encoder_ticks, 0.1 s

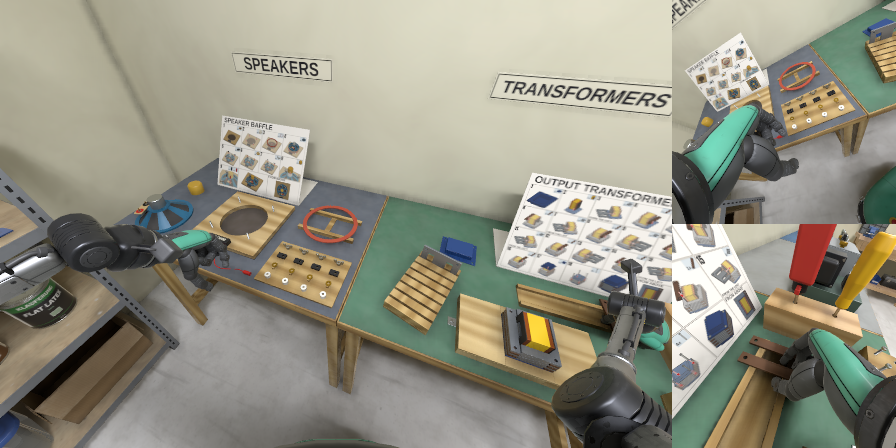R joints 26 19 54 51 -39 -44 80, 387 -726 23, 39 -16 -91, -37 -93 1, 13, tips 15 27 125, 15 67 125, 6 44 74, -10 40 66, -22 39 60. L joints -6 72 -4 129 62 -54 29, 397 244 229, -4 -17 -98, -97 26 -1, 26, tips 15 -18 125, 15 -75 126, 6 -43 74, -10 -40 66, -22 -39 60. Torso joints 403. Base. Head 0 42. Camera 88 0 649, 74 0 -68, 0 -100 0
2345,2260,2663,2630,1602,1543,2959,13,15,27,125,15,67,125,6,44,74,-10,40,66,-22,39,60,1975,2872,2000,3514,2749,1431,2375,26,15,-18,125,15,-75,126,6,-43,74,-10,-40,66,-22,-39,60,403,0,0,2048,2046,2526

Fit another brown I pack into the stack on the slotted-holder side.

2345,2259,2663,2632,1603,1541,2958,8,15,32,124,15,64,125,6,44,75,-10,40,66,-21,39,60,1974,2872,2000,3513,2749,1431,2375,26,15,-18,125,15,-75,126,6,-43,74,-10,-40,66,-21,-39,60,403,0,0,2048,2046,2526
